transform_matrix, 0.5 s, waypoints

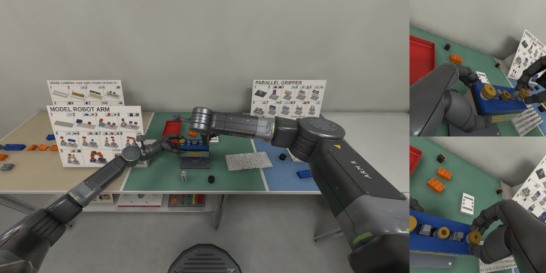R 527 -8 992, -1 0 -100, 94 -33 -1, 17, tips 13 28 124, 24 60 126, 6 62 125, -10 40 61, -21 39 56. L 527 105 954, -1 -94 -34, -100 1 0, 53, tips 15 -13 124, 24 -81 125, 6 -81 125, -10 -42 56, -22 -42 51. Base. Head 0 45. Camera 75 2 1471, 71 0 -71, 0 -100 0
right matrix: 0.329 0.944 -0.006 0.527 0.944 -0.329 0.005 -0.008 0.002 -0.007 -1.000 0.992; gripper: 0.017; thumb: 0.013 0.028 0.124; index: 0.024 0.060 0.126; middle: 0.006 0.062 0.125; ring: -0.010 0.040 0.061; little: -0.021 0.039 0.056
left matrix: -0.003 -1.000 -0.005 0.527 -0.344 0.006 -0.939 0.105 0.939 -0.001 -0.344 0.954; gripper: 0.053; thumb: 0.015 -0.013 0.124; index: 0.024 -0.081 0.125; middle: 0.006 -0.081 0.125; ring: -0.010 -0.042 0.056; little: -0.022 -0.042 0.051
base: 0.000 0.000 0.000
head: 0.001 0.784

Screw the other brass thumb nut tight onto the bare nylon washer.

right matrix: 0.571 0.821 0.001 0.527 0.821 -0.571 -0.004 -0.007 -0.003 0.004 -1.000 0.992; gripper: 0.020; thumb: 0.013 0.027 0.124; index: 0.024 0.061 0.126; middle: 0.006 0.063 0.125; ring: -0.010 0.041 0.061; little: -0.021 0.040 0.056
left matrix: -0.003 -1.000 -0.005 0.528 -0.344 0.005 -0.939 0.105 0.939 -0.001 -0.344 0.953; gripper: 0.038; thumb: 0.016 -0.028 0.122; index: 0.023 -0.074 0.124; middle: 0.006 -0.074 0.124; ring: -0.010 -0.042 0.057; little: -0.021 -0.041 0.052
head: 0.000 0.784
